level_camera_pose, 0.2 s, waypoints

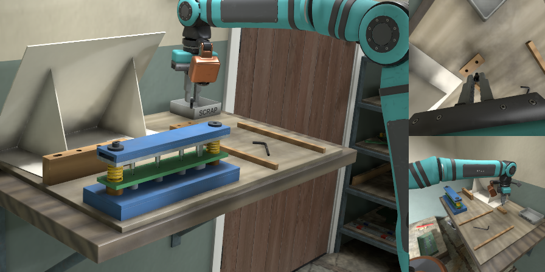R -5 386 1604, 0 100 0, 95 0 31, 12. Base. Camera 493, 2 29 96, 100 -7 0
R499596651500600500595500531012 B500500500

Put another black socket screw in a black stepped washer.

R501590638500600500593500536001
